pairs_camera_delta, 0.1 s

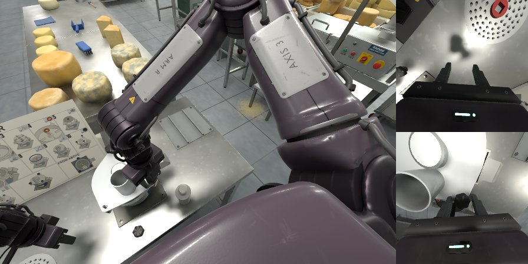R -151 148 554, 0 61 79, 58 -64 50, 47. L -425 333 536, 0 61 79, -98 -14 11, 52. Base. Camera 709, 0 -61 -79

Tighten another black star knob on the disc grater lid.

R: position x=+0 y=+0 z=-1 rotation rx=+0.1 ry=-17.4 rz=-22.5 | L: position x=+0 y=+0 z=+0 | base forward=+0 left=+0 turn_left=+0.0
